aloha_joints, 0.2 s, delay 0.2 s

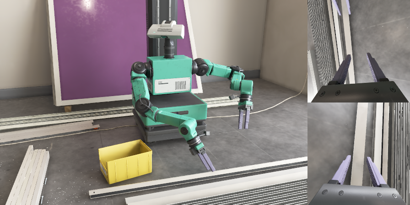R joints 45 8 -62 64 43 -52 132, 592 44 43, 37 42 -83, 91 -1 40, 50. L joints -17 77 8 127 75 -62 120, 457 295 177, 40 -26 -88, -91 0 -41, 50. Torso joints 20. Camera 1699 -517 791, -92 23 -31, 25 97 -2
[-0.289, 1.347, 0.143, 2.208, 1.305, -1.083, 2.099, 0.62, 0.794, 0.131, -1.080, 1.122, 0.750, -0.903, 2.310, 0.63, 0.020]

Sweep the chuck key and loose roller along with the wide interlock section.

[-0.291, 1.345, 0.145, 2.209, 1.305, -1.083, 2.099, 0.62, 0.805, 0.091, -1.087, 1.042, 0.761, -0.868, 2.286, 0.63, 0.020]
